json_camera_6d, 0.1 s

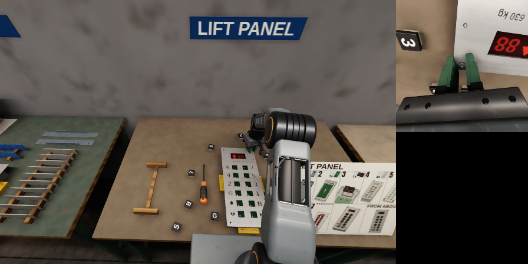R 275 87 901, 0 69 72, -96 21 -19, 16. Base. Camera 758, 0 -70 -72
{"arm": {"position": [0.275, 0.087, 0.901], "rotation": [0.285, 0.689, -0.667, -0.958, 0.209, -0.195], "gripper": 0.016}, "base": [0.000, 0.000, 0.000]}

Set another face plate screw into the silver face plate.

{"arm": {"position": [0.275, 0.083, 0.897], "rotation": [0.286, 0.689, -0.666, -0.958, 0.209, -0.195], "gripper": 0.022}, "base": [0.000, 0.000, 0.000]}
